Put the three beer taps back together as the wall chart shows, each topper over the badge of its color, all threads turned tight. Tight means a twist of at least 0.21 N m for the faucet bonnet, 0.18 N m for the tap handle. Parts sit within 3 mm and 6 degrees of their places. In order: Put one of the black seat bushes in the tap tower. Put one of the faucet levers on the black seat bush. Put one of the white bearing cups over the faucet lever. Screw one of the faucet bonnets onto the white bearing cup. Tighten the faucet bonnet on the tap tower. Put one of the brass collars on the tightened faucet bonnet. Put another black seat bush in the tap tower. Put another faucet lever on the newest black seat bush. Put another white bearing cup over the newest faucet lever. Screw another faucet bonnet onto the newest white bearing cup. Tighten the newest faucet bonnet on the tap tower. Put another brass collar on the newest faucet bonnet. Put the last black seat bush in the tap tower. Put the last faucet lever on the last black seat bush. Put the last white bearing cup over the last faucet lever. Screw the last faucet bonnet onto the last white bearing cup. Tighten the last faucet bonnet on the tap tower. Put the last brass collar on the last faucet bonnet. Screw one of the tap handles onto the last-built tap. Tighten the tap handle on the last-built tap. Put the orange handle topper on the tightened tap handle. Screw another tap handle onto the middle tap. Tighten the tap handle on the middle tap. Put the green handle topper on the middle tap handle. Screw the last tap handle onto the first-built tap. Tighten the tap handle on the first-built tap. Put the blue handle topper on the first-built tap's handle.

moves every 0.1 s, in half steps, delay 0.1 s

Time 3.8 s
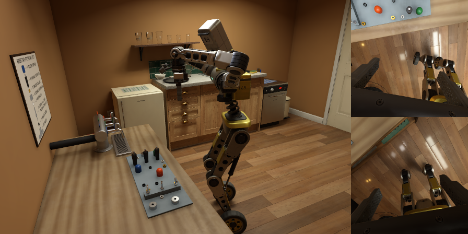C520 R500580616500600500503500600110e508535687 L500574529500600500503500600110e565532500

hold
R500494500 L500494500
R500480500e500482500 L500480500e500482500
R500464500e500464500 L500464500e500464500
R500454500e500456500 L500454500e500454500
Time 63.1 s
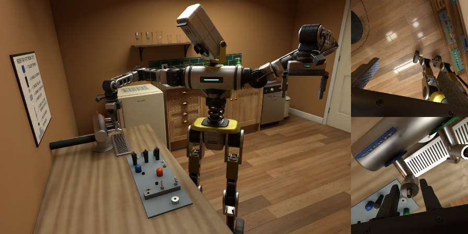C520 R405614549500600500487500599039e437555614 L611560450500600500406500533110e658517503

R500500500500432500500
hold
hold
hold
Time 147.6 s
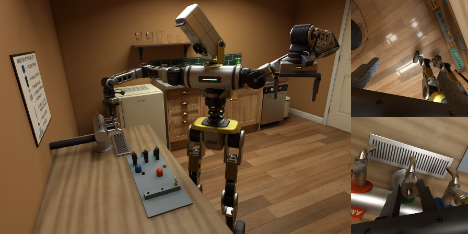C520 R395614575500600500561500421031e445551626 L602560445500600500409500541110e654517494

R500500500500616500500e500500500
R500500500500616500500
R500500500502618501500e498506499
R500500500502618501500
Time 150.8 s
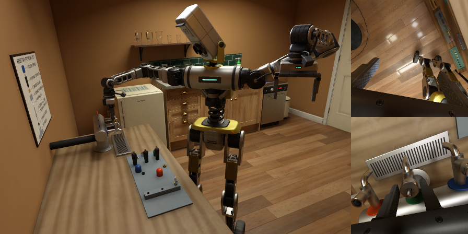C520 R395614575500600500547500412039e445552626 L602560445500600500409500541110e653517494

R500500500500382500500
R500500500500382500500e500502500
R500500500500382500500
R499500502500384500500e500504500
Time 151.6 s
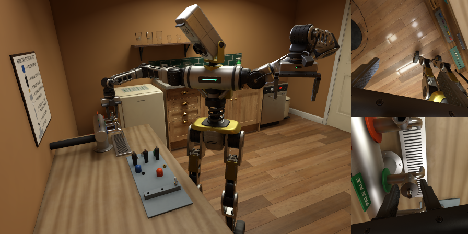C520 R395614575500600500576500565039e445551626 L602560445500600500409500541110e653517494

R500500500500382500500
R500500500500384500500
R502500501500392500500e500500500
R500500500500432500500
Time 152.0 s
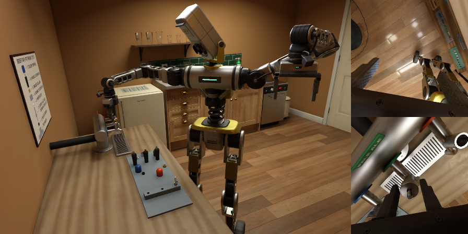C520 R395614575500600500498500600039e445552626 L602560445500600500409500541110e653517494

R500500500500476500500
hold
hold
R500500500500500500461
hold
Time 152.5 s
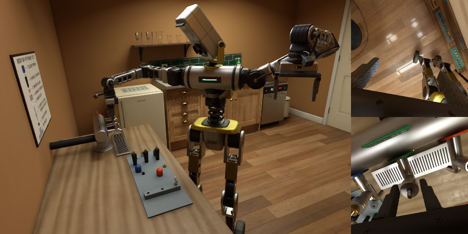C520 R395614575500600500477500597039e446552626 L602560445500600500409500541110e653517494

hold
hold
hold
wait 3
R500500500500508500500
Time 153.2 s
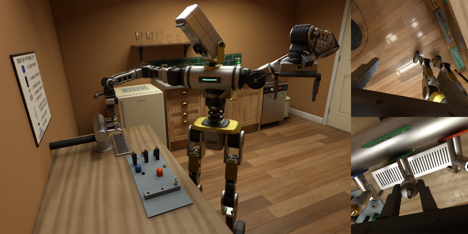C520 R395614575500600500478500597031e446552626 L602560445500600500409500541110e653517494

R500500500500550500500
R500500500500594500500e498504499
R500500500500614500500
R500500500500618500500
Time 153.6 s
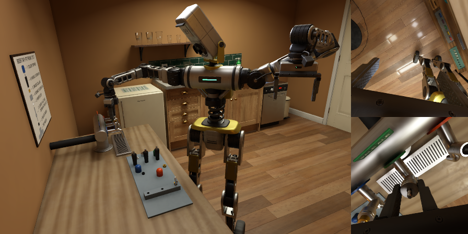C520 R395614575500600500525500597031e445552626 L602559445500600500409500541110e654517494

R500500500500618500500e500500500
R500500500500616500500
R500500500500618500500e500500500
R500500500500618500500
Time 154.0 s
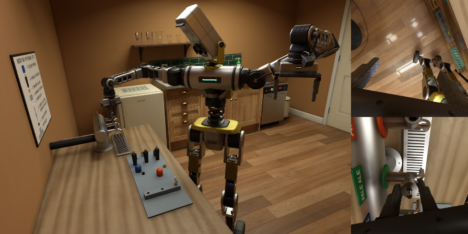C520 R395614575500600500591500541031e445552626 L602560445500600500409500541110e653517494

R500500500500618500500e498504499
R500500500500618500500
R500500500500618500500
R500500500500618500500e500502500
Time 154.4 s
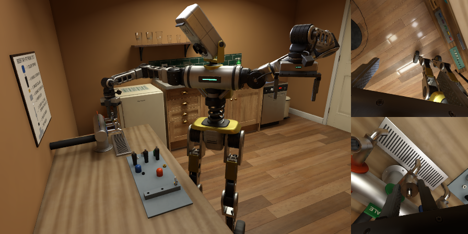C520 R395615575500600500589500455031e445551626 L602559445500600500409500541110e654517494

R500500500500618500500
R500500500500616500500e500500500
R500500500500616500500
R500500500500618500500e500500500
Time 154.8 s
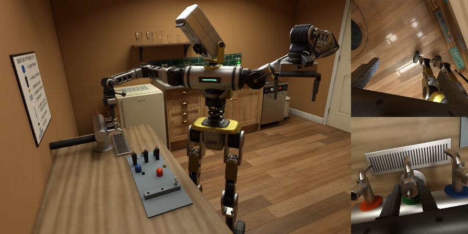C520 R395615575500600500521500402031e446551626 L602560445500600500409500541110e653517494

R500500500500618500500
R500500500500618500500e498506499
R500500500500618500500
R500500500500618500500
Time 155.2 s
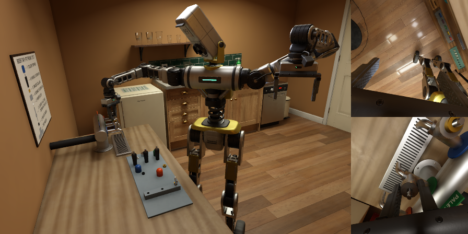C520 R395615575500600500437500423031e446552626 L602559445500600500409500541110e653517494

R500500500500618500500e500498500
R500500500500618500500
R500500500500618500500e498506499
R500500500500610500500
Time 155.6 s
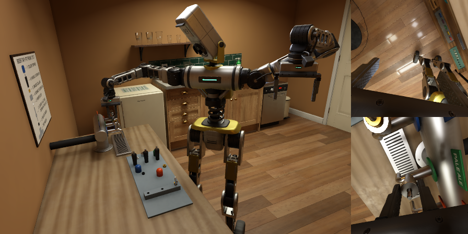C520 R395615575500600500400500501031e446552626 L602560445500600500409500541110e653517494

R500500500500568500500
hold
R500500500500504500500
hold
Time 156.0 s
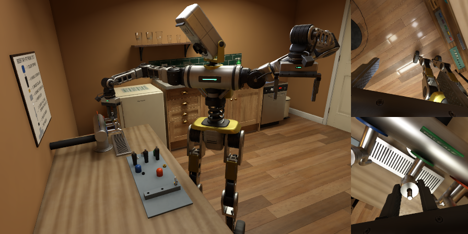C520 R395615575500600500409500541031e446551626 L602560445500600500409500541110e654517494

hold
R500500500500500500510
R500500500500500500507
hold
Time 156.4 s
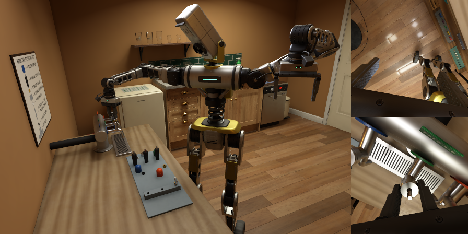C520 R395615575500600500409500542041e446551626 L602560445500600500409500541110e654517494

hold
R500500500500492500500
R500500500500452500500
R500500500500412500500e500502500
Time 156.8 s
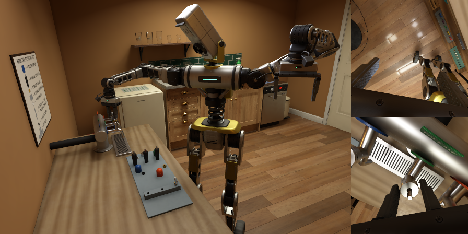C520 R395615575500600500406500535038e446551626 L602560445500600500409500541110e654517494

R500500500500394500500
R500500500500390500500e500502500
R500500500500390500500
R500500500500390500500e498506499
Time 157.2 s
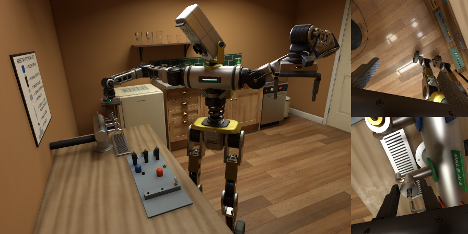C520 R395615575500600500410500457038e446551626 L602560445500600500409500541110e653517494

R500500500500390500500
R500500500500390500500
R500500500500390500500e500502500
R500500500500388500500
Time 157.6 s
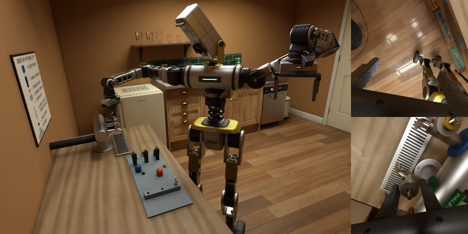C520 R395615575500600500471500404038e445552626 L602560445500600500409500541110e654517494

R500500500500390500500
R500500500500390500500e500500500
R500500500500390500500
R500500500500390500500e503504503
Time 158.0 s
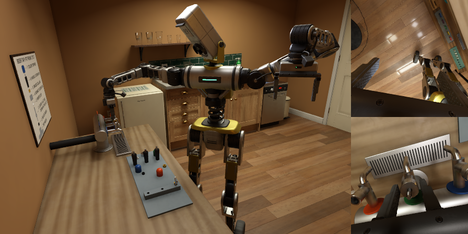C520 R395615575500600500552500415038e445551626 L602560445500600500409500541110e653517494

R500500500500390500500
R500500500500390500500
R500500500500390500500e498506499
R500500500500390500500
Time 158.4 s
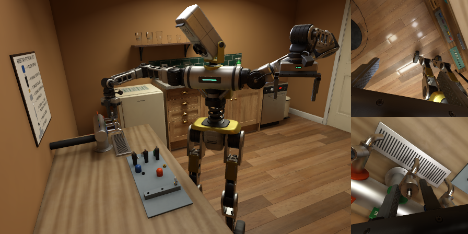C520 R395615575500600501598500482038e445552626 L602560445500600500409500541110e653517494

R500500500500390500500
R500500500501390498500e500498500
R500500500500390500500
R500500500500396500500e500502500
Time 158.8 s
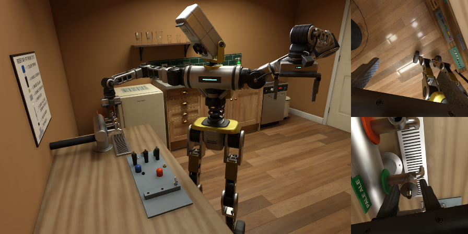C520 R395615575500600500579500561038e445552626 L602560445500600500409500541110e653517494

R500500500500436500500
R498500499500478500500
hold
hold
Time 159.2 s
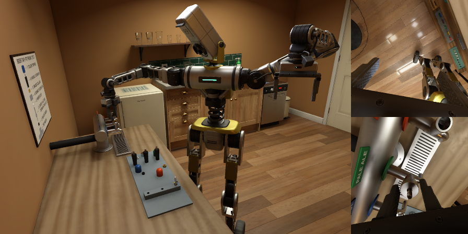C520 R395615575500600500550500587038e445552626 L602560445500600500409500541110e653517494

R500500500500500500462
hold
R500500500
hold
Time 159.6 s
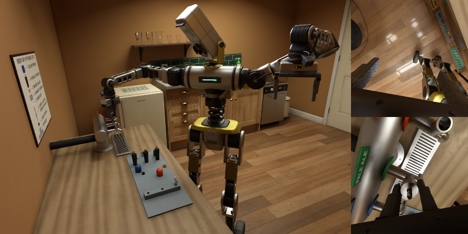C520 R395615575500600500550500587031e445552626 L602560445500600500409500541110e653517494

R500500500500508500500
R500500500500548500500
R500500500500590500500e498506499
R500500500500608500500
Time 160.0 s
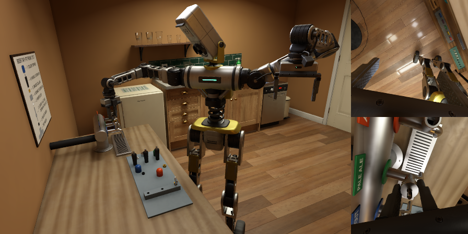C520 R395615575500600501577500564031e445552626 L602560445500600500409500541110e653517494

R500500500500610500500
R500500500500610500500e500498500
R500500500500612500500
R500500500500612500500e503502503
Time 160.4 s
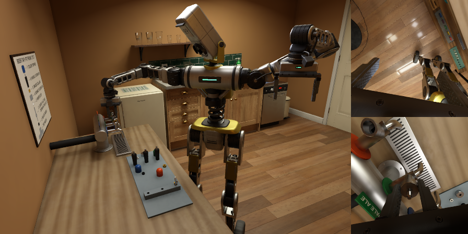C520 R395615575500600500599500486031e445552626 L602560445500600500409500541110e653517494

R500500500499610502500
R498500499499610502500e500500500
R498500499500612500500
R498500499500612500500e500500500
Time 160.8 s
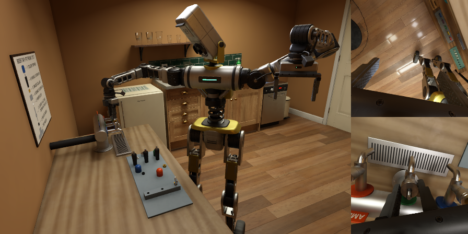C520 R395615575500600500555500417031e445551626 L602560445500600500409500541110e653517494

R498500499500612500500
R498500499500612500500e498506499
R498500499502610501500
R498500499502610501500
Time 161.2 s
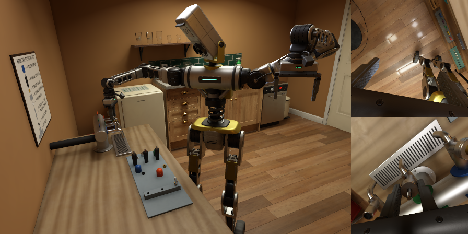C520 R395615575500600500474500403031e445552626 L602559445500600500409500541110e653517494

R498500499502612501500e500498500
R500500500500612500500
R500500500500612500500e500502500
R500500500500614500500
